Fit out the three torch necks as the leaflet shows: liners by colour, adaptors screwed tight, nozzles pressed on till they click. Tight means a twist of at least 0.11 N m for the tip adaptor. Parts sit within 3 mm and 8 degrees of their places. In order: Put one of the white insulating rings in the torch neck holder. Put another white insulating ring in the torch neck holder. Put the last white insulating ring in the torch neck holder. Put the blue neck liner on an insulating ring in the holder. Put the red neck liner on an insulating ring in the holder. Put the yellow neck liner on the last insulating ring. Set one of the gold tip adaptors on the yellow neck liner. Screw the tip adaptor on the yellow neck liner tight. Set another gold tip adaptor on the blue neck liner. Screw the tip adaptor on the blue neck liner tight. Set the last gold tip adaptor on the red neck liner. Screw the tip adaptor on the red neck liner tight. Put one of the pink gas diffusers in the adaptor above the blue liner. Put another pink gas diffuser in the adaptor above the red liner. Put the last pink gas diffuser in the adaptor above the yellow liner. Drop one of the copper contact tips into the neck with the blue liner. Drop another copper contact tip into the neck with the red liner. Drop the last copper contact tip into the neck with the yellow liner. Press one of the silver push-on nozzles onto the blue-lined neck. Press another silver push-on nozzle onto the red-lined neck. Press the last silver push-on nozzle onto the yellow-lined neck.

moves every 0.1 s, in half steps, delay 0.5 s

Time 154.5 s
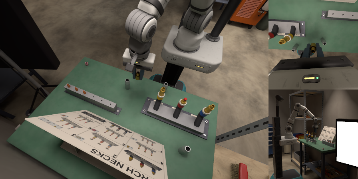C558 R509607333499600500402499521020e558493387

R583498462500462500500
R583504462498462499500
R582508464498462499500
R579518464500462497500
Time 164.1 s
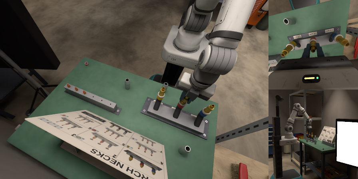C558 R554617312500600500586500449020e572494375

R501498498500614500500
R501498498500614500500
R501498498499616502500
R501498498499616502500
R501498498500616500500
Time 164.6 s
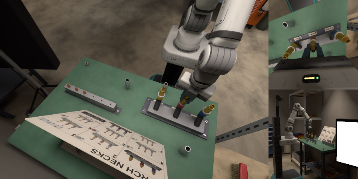C558 R554617312500600500567500425020e572494375

R501498498500616500500
R501498498502616501500
R501498498502614501500
R501498498502614501500
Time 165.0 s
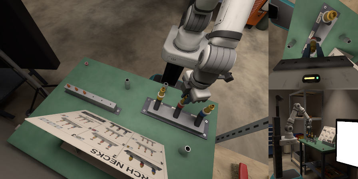C558 R554617312500600500491500400020e572494375

R501498498500616500500
R500498497500616500500
R500498497502616501500
R500498497502616501500
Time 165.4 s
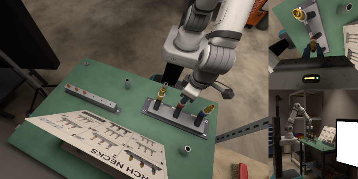C558 R554617312500600500421500439020e572494375

R500498497502616501500
R500498497499616502500
R500498497499616502500
R500498497502616501500
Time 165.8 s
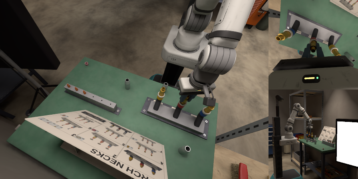C558 R554618312500600500401500516020e572494375

R500498497502614501500
R498498499500614503500
R498498499500616503500
R498496499502616501500
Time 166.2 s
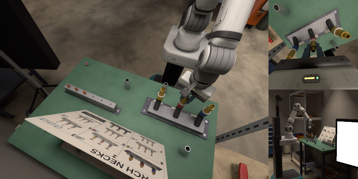C558 R554618312501600500445500584020e572494375

R498496499502616501500
R498496499502616501500
R498496499502616501500
R498496499502616501500
